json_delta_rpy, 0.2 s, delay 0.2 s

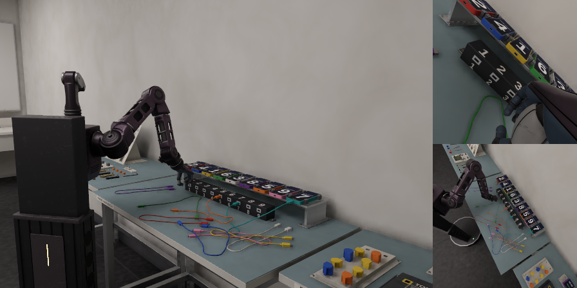R 360 -377 76, 0 0 -100, 79 -62 0, 8, tips 14 25 91, 15 54 92, 6 36 62, -8 34 55, -18 33 50. Base. Camera -1273 -811 569, 97 17 -17, 17 -99 1

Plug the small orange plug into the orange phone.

{"arm": {"position": {"x": -0.9, "y": -0.3, "z": 0.2}}, "base": {"forward": -27.5, "left": -15.0, "turn_left": 2.7}}
